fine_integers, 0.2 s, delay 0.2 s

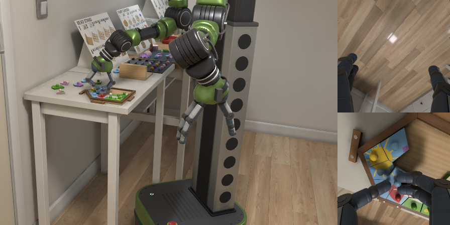R 419 -135 30, 7 -2 -100, -99 14 -7, 9, tips 0 -13 128, 12 13 131, -12 13 130. L 341 703 170, 0 0 -100, -100 0 0, 126, tips 0 75 145, 12 -74 147, -12 -74 147. Base. Camera 831 1563 589, -38 -86 -35, -92 38 6
41932,-13549,2952,-20262,23398,-922,860,0,-1287,12823,1151,1289,13050,-1152,1277,13045,34108,70266,17036,22195,-22193,-1,12610,0,7519,14543,1151,-7409,14652,-1152,-7409,14653,0,0,0

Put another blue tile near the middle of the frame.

42578,-20844,4921,-16264,26518,-936,875,0,-1287,12922,1151,1239,13069,-1152,1227,13065,34120,70265,17032,22205,-22204,0,12610,0,7519,14542,1151,-7410,14652,-1152,-7410,14652,1,-1,-1
